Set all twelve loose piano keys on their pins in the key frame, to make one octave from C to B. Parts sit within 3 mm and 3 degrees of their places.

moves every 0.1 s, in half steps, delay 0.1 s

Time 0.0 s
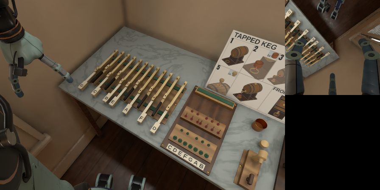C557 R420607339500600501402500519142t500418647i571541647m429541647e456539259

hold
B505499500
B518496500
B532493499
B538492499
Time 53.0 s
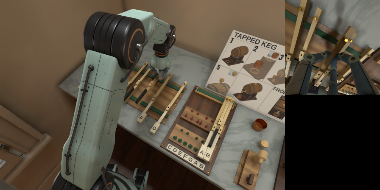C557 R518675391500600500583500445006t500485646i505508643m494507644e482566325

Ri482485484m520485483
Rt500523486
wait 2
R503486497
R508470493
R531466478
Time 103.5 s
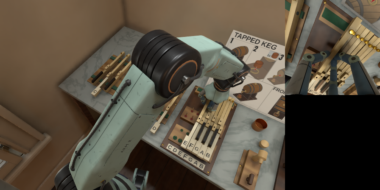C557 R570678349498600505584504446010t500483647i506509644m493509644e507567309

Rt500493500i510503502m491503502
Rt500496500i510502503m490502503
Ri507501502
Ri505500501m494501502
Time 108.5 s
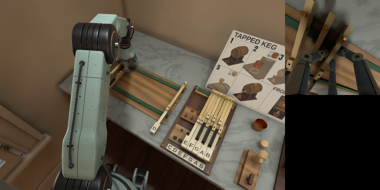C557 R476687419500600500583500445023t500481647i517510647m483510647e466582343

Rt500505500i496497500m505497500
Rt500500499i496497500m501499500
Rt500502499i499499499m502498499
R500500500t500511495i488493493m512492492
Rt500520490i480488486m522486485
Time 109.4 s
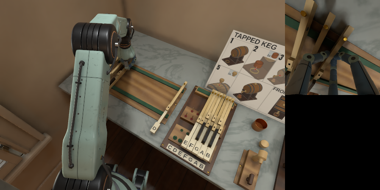C557 R476687419500600500583500445006t500484646i506507643m495507643e466582343

R500476500
R500462500
R500454500
R500458500m520484482
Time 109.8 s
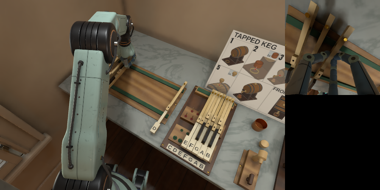C557 R476681419500600500583500445006t500485646i506507643m495507644e466579340

R500472500i481485484
R500486500
hold
hold
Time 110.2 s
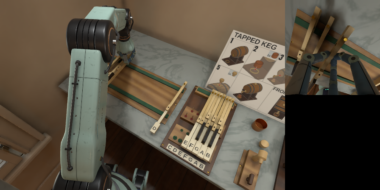C557 R476675419500600500583500445006t500485646i506507643m495507643e466577339

hold
R502486499
R508472493
R531466478
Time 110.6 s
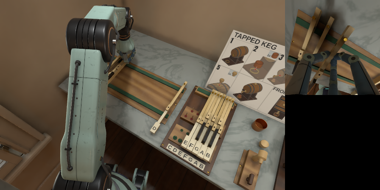C557 R476673418500600500583500445006t500485646i506507643m495507643e466576338

R555468462499500503500
R573480450
R583494445
R587500442
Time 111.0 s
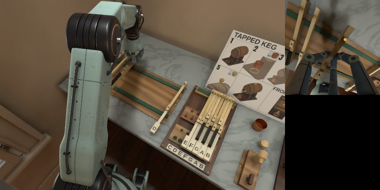C557 R491668408499600500583501445006t500485646i506507643m495507643e472569331

R587500442
R588500439499500503500
R587500442
R587500442
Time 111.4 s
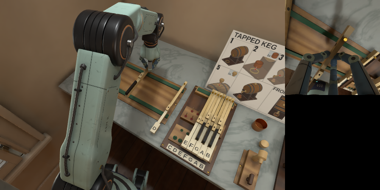C557 R510668395498600500583502445006t500485646i506507643m495507643e479565325

R587500442500500500500
R587500442
R587500442499500503500
R587500442t500523487
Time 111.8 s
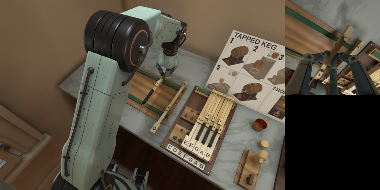C557 R529668382497600500583503445006t500485646i506507643m495507643e487563320

R589500441
R587500442500500500500
R589500441
R589500441m520484483
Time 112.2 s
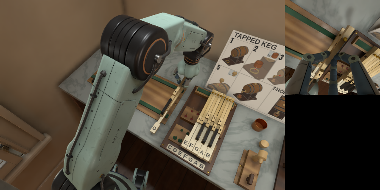C557 R548668369496600500583504445006t500485646i506507643m495507643e495564316

R585500442498500501500
R580506446
R571510453500500500500
R551510468
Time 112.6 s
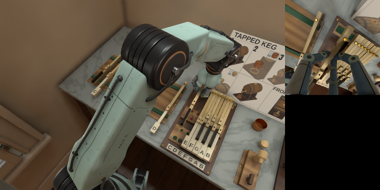C557 R565669357495600500583504445006t500485646i506507643m495507644e504568312

R531508480
R514504490
hold
R500500500
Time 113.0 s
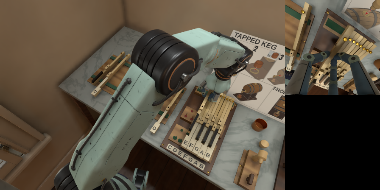C557 R569670354495600500583504445006t500485646i506507643m495507644e507569312

hold
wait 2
R499506503
R499514503
R499516503
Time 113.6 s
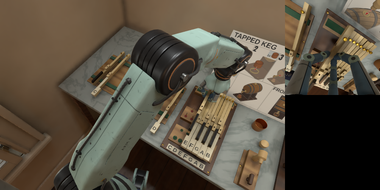C557 R569672354495600500583504445006t500485646i506507643m495507644e507569312

R500516500
R500516500502500499500
R499514498505500496500
R499512498507500496500
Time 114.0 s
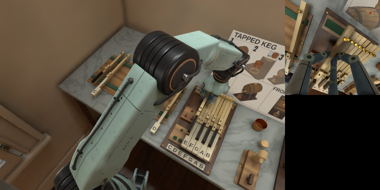C557 R569675355496600501583504445006t500485646i506507643m495507644e508570313

R497512499507500496500
R499510498507500496500
R499506498505500496500
hold
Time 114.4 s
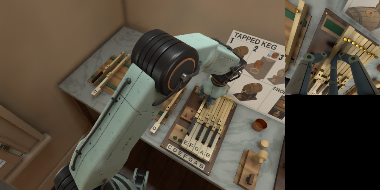C557 R569678354500600506583504445006t500485646i506507643m495507644e507568311

R500502500
hold
R500500500
hold
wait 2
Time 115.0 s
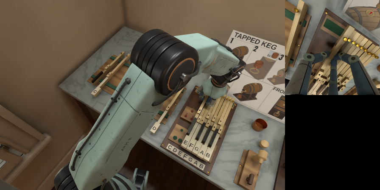C557 R569678354500600506583504445006t500485646i506507643m495507644e507568311

Rt500512494i490492493m511492492
Rt500499500i499500500m501500500
Rt500498500i502501500m498501500
Rt500496500i503502500m497502500
Rt500494500i508503501m491504501
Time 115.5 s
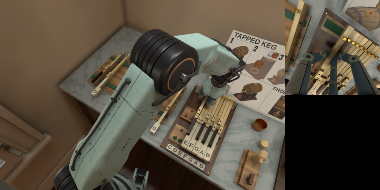C557 R569678354500600506583504445010t500482647i507508644m494508644e507568311

Rt500493500i509503502m489503502
Rt500496500i509503502m489503502
Rt500499500i507502502m490502503
Rm490503503
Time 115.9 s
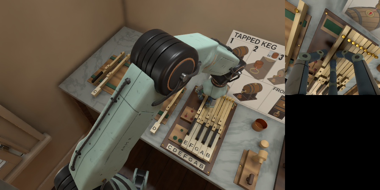C557 R569677354500600506583504445026t500476647i517511646m485510645e507568311

Ri503500501m490503503
hold
Rm491503503
Rm491503503
R499496498t500502499i498499499m499500501
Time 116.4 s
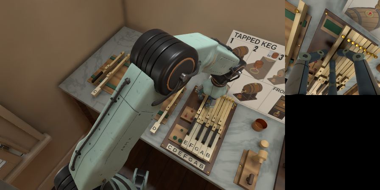C557 R569677354500600506583504445030t500476647i520511646m481511645e506568311

R498482501t500507497i492495496m507496497
R483472507t500513495i485491493m517491493
R456468520496502499500t500515493i482490490m520489489
R428480531494504500500t500495502i505503503m496503502
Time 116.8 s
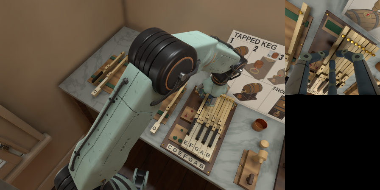C557 R567673355500600506583503445011t500485643i510506642m489506643e502565311

R409498538492504500500t500491505m490506506
R409514538492504500500
R415524537
R432526529t500499500
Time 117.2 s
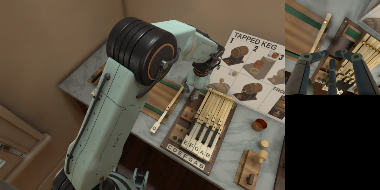C557 R548673363500600500582500442024t500479647i517510646m483510646e493562315

R454520520m499501500
R474512510
hold
hold
